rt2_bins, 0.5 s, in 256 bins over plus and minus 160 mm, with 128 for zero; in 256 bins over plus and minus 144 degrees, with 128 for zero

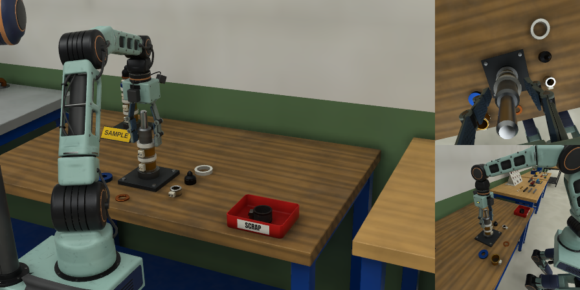R 549 161 140, 0 0 -100, -2 -100 0, 74. Base. Camera -905 -821 818, 82 42 -38, 44 -90 -4

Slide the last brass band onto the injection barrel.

0 127 129 192 128 128 128 118 128 128 128
